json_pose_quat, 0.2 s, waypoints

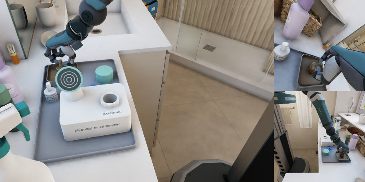R 687 -227 898, 7 -3 -100, 93 -36 7, 4, tips 18 33 106, 18 58 108, 6 45 63. Base. Camera 498 416 1344, -8 -75 -66, -100 7 4
{"arm": {"position": [0.687, -0.227, 0.898], "rotation": [0.030, 0.824, 0.565, 0.019], "gripper": 0.004, "thumb": [0.018, 0.033, 0.106], "index": [0.018, 0.058, 0.108], "middle": [0.006, 0.045, 0.063]}, "base": [0.000, 0.000, 0.000]}

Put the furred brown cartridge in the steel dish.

{"arm": {"position": [0.687, -0.227, 0.897], "gripper": 0.016, "thumb": [0.017, 0.024, 0.106], "index": [0.016, 0.069, 0.107], "middle": [0.006, 0.044, 0.068]}}
